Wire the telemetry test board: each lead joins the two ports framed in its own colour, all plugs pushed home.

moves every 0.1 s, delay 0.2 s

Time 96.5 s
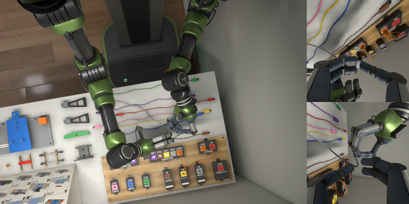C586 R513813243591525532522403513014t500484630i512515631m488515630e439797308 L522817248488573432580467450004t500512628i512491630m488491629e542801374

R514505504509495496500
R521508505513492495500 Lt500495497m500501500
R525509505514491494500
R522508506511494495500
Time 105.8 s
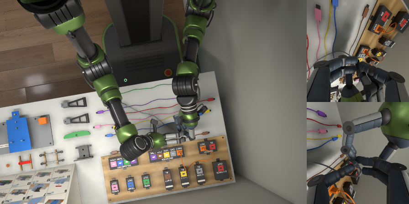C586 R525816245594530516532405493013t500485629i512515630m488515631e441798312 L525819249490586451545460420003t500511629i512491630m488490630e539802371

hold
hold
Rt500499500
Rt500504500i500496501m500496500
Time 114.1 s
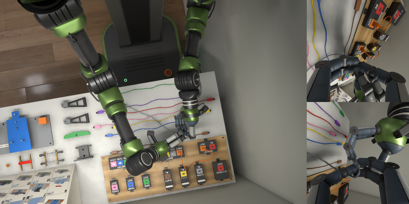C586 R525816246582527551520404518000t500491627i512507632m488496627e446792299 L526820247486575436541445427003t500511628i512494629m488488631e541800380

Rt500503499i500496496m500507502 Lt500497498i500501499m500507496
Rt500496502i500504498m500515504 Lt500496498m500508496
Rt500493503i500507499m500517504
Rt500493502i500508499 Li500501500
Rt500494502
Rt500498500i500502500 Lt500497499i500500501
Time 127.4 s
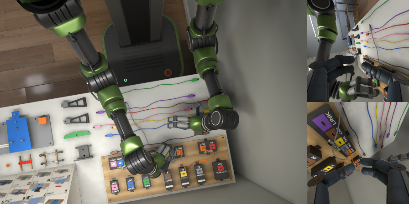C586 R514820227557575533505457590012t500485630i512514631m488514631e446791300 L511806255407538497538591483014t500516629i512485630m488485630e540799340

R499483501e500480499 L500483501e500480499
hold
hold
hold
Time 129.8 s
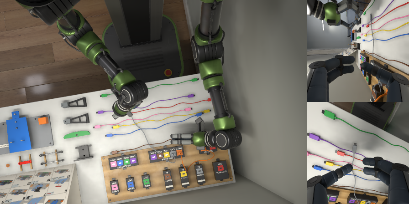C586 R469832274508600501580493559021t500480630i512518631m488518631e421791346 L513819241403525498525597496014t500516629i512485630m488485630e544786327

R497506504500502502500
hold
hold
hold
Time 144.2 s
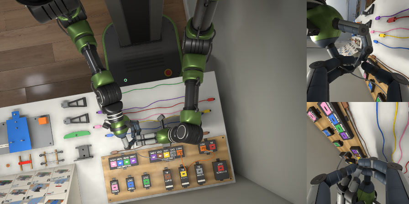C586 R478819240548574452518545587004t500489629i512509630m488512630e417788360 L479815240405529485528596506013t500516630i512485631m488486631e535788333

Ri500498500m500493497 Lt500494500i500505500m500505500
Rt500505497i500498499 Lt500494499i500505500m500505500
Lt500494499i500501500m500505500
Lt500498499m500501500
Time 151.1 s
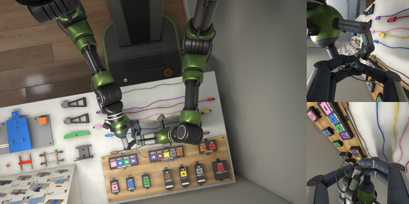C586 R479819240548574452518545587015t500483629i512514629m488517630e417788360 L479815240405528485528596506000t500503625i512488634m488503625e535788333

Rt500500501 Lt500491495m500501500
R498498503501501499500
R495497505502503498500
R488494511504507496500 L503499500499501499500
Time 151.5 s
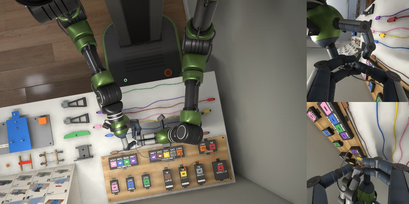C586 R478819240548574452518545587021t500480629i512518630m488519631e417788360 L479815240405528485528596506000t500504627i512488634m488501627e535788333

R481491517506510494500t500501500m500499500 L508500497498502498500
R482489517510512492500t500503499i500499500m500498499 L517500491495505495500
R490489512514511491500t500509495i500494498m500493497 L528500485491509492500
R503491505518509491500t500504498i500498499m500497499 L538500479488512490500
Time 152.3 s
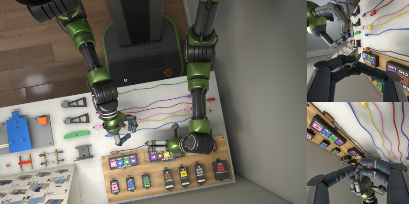C586 R475815245551577463539518590007t500489626i512513628m488513629e418788361 L493816232408539494540591487000t500504627i512488634m488501626e537785325

R522494494522503490500 L544499476486515487500t500486489i500521486m500507496
R522495494522503490500 L545499476486515488500t500484487i500523484m500509495
R522495493522503490500 L545500476486515488500t500482485i500525482m500510494
R522495493522503490500 L545500475485514488500t500480482i500527480m500511492
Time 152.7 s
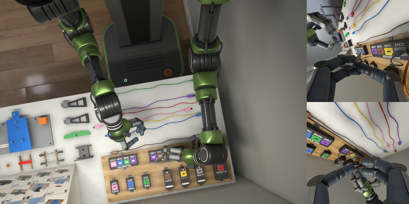C586 R483813244559578481543489590013t500484629i512515631m488514631e424791349 L509817224415552503548581466000t500503626i512488634m488502626e540781316

R522495493522503490500 L544500476485514487500t500479481i500528479m500511492
R521495494522504490500 L544500476485514487500
R521495494521504490500 L544499476486514487500
R521495494521504490500 L542500477486514488500
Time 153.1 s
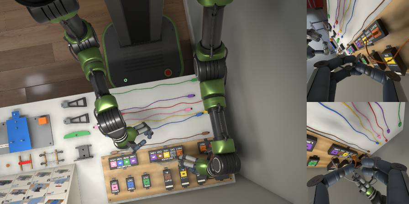C586 R490812242567574496544465583014t500484629i512515631m488514631e429791335 L522817217422563506550568447000t500503626i512488634m488503625e544776308

R521496493521503490500 L540501478487513489500t500481483i500527480m500510493
R518496494518503492500 L532502483489510491500t500483486i500525482m500508495
R513497496513502494500 L521503489493507494500t500485489i500523485m500506497
R507497499508501496500 L510503496496504496500t500488492i500520487m500503498
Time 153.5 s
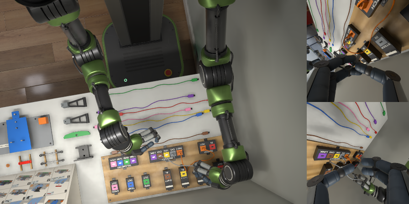C586 R498810239576564512541438567014t500484629i512515631m488514631e434790323 L539818208434575508548549427000t500503626i512488634m488504625e548771302

L503500499t500491494i500518489m500501499
R500499501 L501499501499500499500m500502499
hold
hold
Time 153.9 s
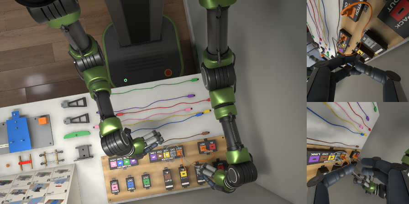C586 R501810239579559517539430560014t500484629i512515631m488514631e435789318 L543819205438578507546544423000t500503627i512488635m488502626e550770300

hold
R500500501 L499500501
R500505501e501506499 L499505501e500504498
R499514501e501514499 L499513501e500513498
R499523501e500522499 L499522501e500521498
R499527501e500526499 L500526501e500525498
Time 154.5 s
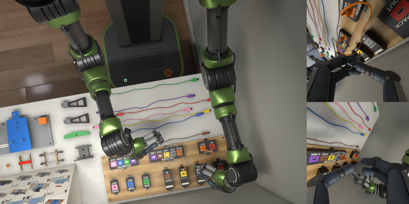C586 R501810239579559517539430560014t500484629i512515631m488514631e435789318 L543819205438578507547543423000t500503627i512488635m488502627e550770300

R500525501e501527498 L500525501e500526498
R500518501e501521498 L500519501e501520498
hold
hold
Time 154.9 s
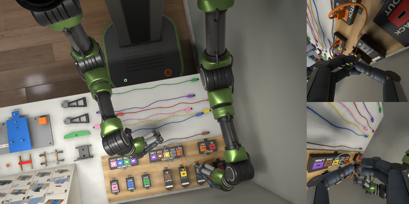C586 R501819239579559517539430560014t500484629i512515631m488514631e435797318 L543828205438578507547543423000t500503627i512488635m488502627e550778300

hold
hold
hold
hold
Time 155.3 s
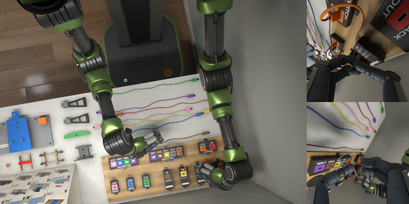C586 R501821239579559517539430560014t500484629i512515631m488514631e435800318 L543830206438578507547543423000t500503627i512488635m488502627e550781300

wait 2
L501500501497502499500
L503502501495503497500
L503503501494504497500
L501503501
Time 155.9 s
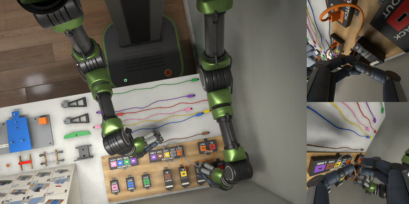C586 R501821239579559517539430560014t500484629i512515631m488514631e435800318 L543830205438578506546543423000t500503627i512488635m488502627e550781300

L498504501498502499500
L496505500
L496504500
Lt500489493i500519488m500504498
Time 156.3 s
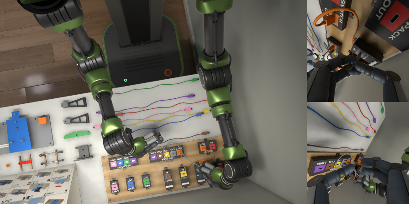C586 R501821239579559517539430560014t500484629i512515631m488514631e435800318 L544832205441580505545538419000t500503627i512488635m488502627e550783302

Lt500487490i500521486m500506496
Lt500485488i500523484m500508495
L498502501t500483485i500525482m500510493
Lt500481483i500527480m500511492
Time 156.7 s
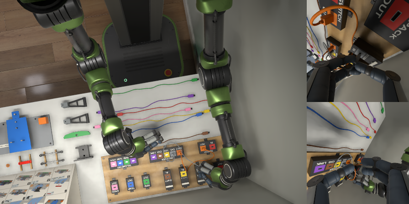C586 R501821239579559517539430560014t500484629i512515631m488514631e435800318 L543832205441581505544537419000t500503627i512488635m488502626e549782301

Lt500479481i500529479m500512492
hold
L499503501
L499504501500501500500m500511492
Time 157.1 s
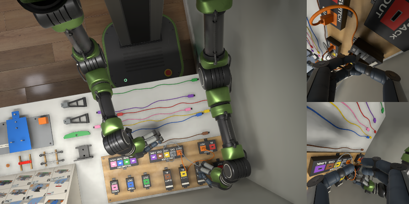C586 R501821239579559517539430560014t500484629i512515631m488514631e435800318 L543832205441581505544537419000t500503626i512487634m488503625e549782301

L499507501500503500500
L498511501500505500500
L497515502500505500500
L496517502
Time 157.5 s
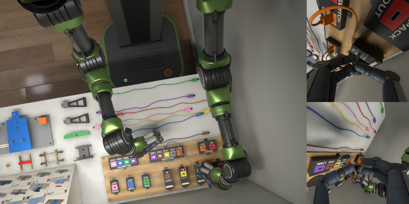C586 R501821239579559517539430560014t500484629i512515631m488514631e435800318 L543833205441581505544537418000t500502626i512487635m488504625e550782301

L496515502500502500500
L497512502t500482485i500531478
L497511503
hold
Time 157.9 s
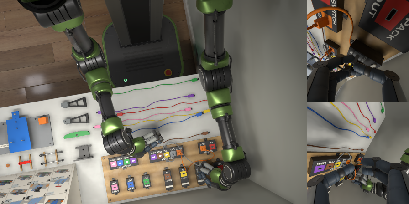C586 R501821239579559517539430560014t500484629i512515631m488514631e435800318 L543835205442581508540537416000t500500623i512485635m488505624e550781300

hold
R500497499503501499500 L498510504
R500494499507501497500 L499510504
R499490499513502494500 L500510504
R499487499517503492500 L501509504t500485487i500529481m500509494
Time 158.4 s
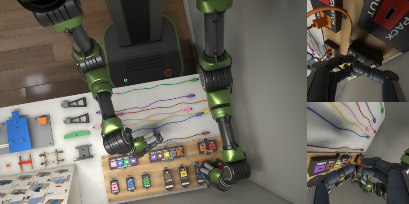C586 R501821239579559517539430559014t500484629i512515631m488514631e436800318 L543835205442581508540537416000t500499623i512484635m488505624e550780299

R499486499520503491500 L501507504500499500500t500491493i500526484m500503498
R500485498520503491500 L501505504500498500500t500505502i500513491m500491503
R500485499521503491500 L500504504t500515506i500503495m500482506
R500484499520503491500 L500503503500498501500t500516506i500501496m500481506
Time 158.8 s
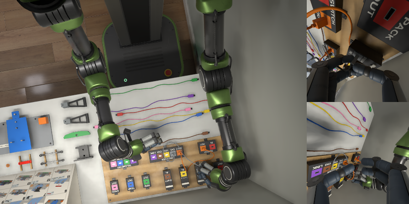C586 R501817239584548524535418545014t500484629i512515631m488514631e436799313 L543835205442581508540537416000t500499623i512484635m488505624e550780299

R500485500519503491500 Lt500513506i500501497m500478508
R500487500516503492500 L500500503m500477508
R500492502 L500499504i500505497m500480508
R500495502505501497500 L500497506i500506496m500482508
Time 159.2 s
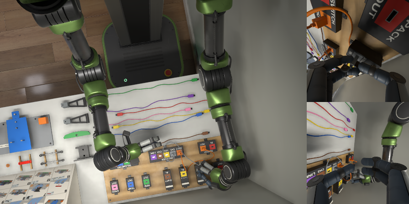C586 R501812238589535530528407525014t500484629i512515631m488515631e436797307 L544835205441581507542537417003t500510627i512483632m488497625e550781300

R500498502502500499500 L501493508i500507496m500485507
R500499501 L503484508m500502500
L506474509i500502500m500509498
L508466512500500499500t500505500i500494502m500506497
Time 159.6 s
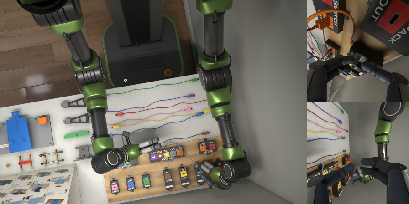C586 R501809238591525532522403513014t500484629i512515631m488515631e435796306 L544834206441581507542537417017t500515629i512486629m488476633e550782301

L510463520499501497500m500503498
L510466531499502494500t500504500
L508476545498504490500
L506484556497505487500
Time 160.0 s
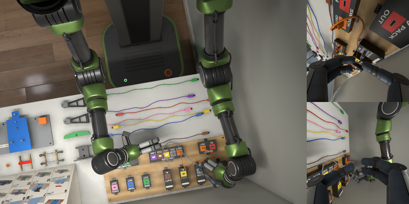C586 R501809238591525532522403513014t500484629i512515631m488515631e435796305 L546825209442581506542536417018t500518630i512484630m488482631e550784304

L505491562497506485500
L504495564497506484500
L504501564497506484500
L504508563497506484500
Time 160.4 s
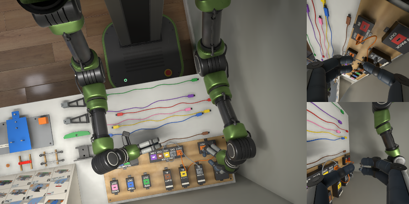C586 R501809238591525532522403513014t500484629i512515631m488515631e435796305 L549818226454589505543527414021t500520630i512482630m488482631e547793317

L505516562497506484500
L505521560497506484500
L504525557497506484500
L503529552497506484500
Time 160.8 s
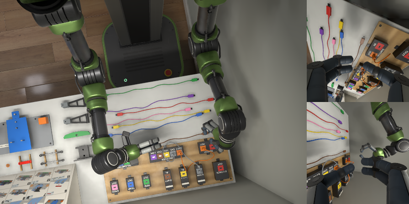C586 R501809238591525532522403513014t500484629i512515631m488515631e435796305 L551820247472596504541516410021t500520630i512482631m488482631e542800337

L503534544497506485500
L502537535497505486500
L501530523498504490500
L500520513499502494500
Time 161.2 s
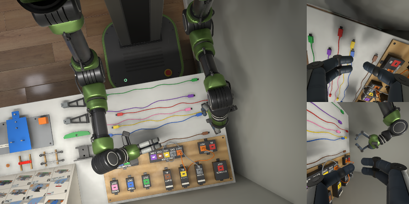C586 R501809238591525532522403513014t500484629i512515631m488515631e435796305 L552828263488599502538506408021t500520630i512482631m488482631e536802360

L500509506
hold
hold
hold
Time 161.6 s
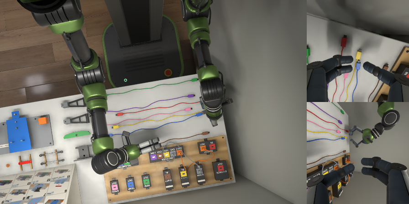C586 R501809238591525532522403513014t500484629i512515631m488515631e436796305 L553838271500600500534500406021t500520630i512482631m488482631e535802370

L502508501499499500500
L504517502499498500500
L505522502500497500500
L504522502
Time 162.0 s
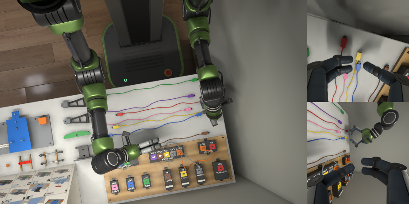C586 R501809238591525532522403513014t500484629i512515631m488515631e436796305 L553840271500600500534500406021t500520630i512482631m488482631e535802371

L502518502
L501514502
L500508501
hold
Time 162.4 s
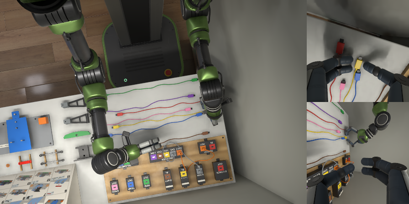C586 R501809238591526532523403513014t500484629i512515631m488515631e436796305 L555847271500600500537500407021t500520630i512482631m488482631e534801372

hold
L499502502500500500500t500497501i500504500m500504500
Lt500496501i500505500m500505500
L499502502i500505500m500505500
Lt500496501i500505500m500505500
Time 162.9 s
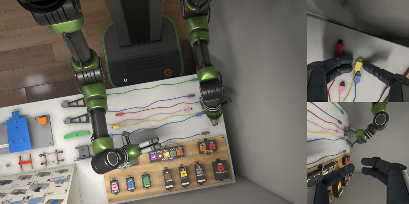C586 R501809238591525532522403513014t500484629i512515631m488515631e436796305 L555848271500600500537500407020t500519629i512482631m488482631e534801372

Lt500498501i500505500m500501500
Lt500501501i500505500
Lt500500501i500500499m500501499
Lt500498499i500501499m500504498
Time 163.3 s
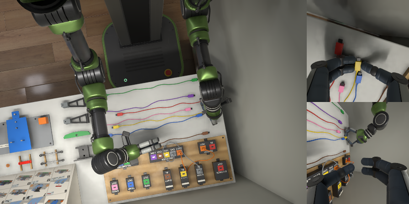C586 R501809238591525532522403513014t500484629i512515631m488515631e436796305 L555848271500600499537499407010t500514629i512488631m488487631e534801373

Lt500495498i500502498m500505498
Lt500495497i500503498m500505498
hold
Li500504498
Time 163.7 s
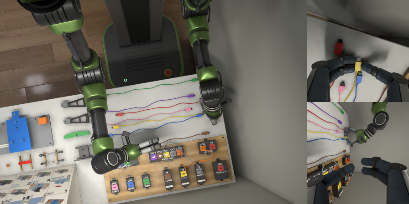C586 R501809238591525532522403513014t500484629i512515631m488515631e436796305 L555848271500600499537499407009t500514628i512488630m488488631e534801373

Lt500496499
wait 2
L500499501
L500496501
L499488501
L498479500499499500500
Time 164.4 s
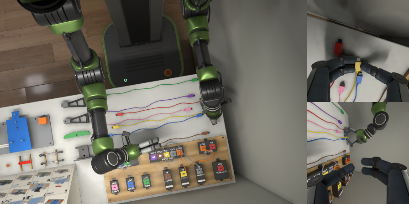C586 R501809238591525532522403513014t500484629i512515631m488515631e436796305 L555848271500600500537500407008t500513628i512489630m488488630e534801373

L495470498495497502500
L491465495491494504500
L486463493487491506500
L482462490485489508500
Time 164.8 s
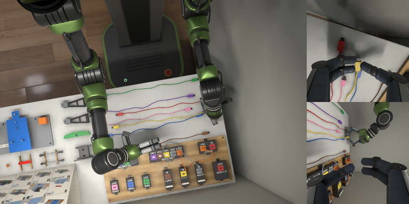C586 R501809238591526532522403513014t500484629i512515631m488515631e436796305 L554842271500600498538498407008t500513629i512488630m488488630e534801372

L480464488483488509500
L477468487482488509500
L472475484482487509500
L468481481482487509500
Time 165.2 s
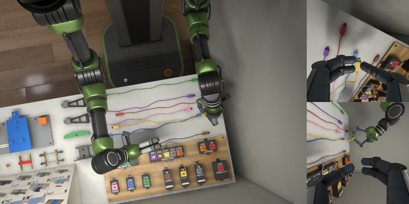C586 R501809238591525532522403513014t500484629i512515631m488515631e436796305 L549830267493598481549487414008t500513629i512488630m488488630e535801375

L465486478482487509500
R501500501 L463489478481487509500
R509502504 L462490477481487509500
R520505508 L463489478481488509500
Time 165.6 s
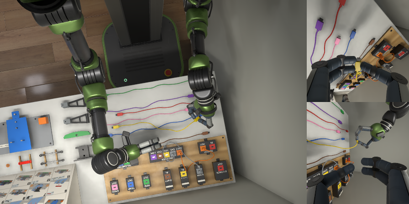C586 R501809238591525532522403513014t500484629i512515631m488515631e436796305 L539822260488591460563476426008t500513629i512488630m488488630e537800378

R531508512 L466489479483488508500
R536510514 L470491482485490508500
R528508511 L480494488490493505500
R515504507 L490497494494497503500
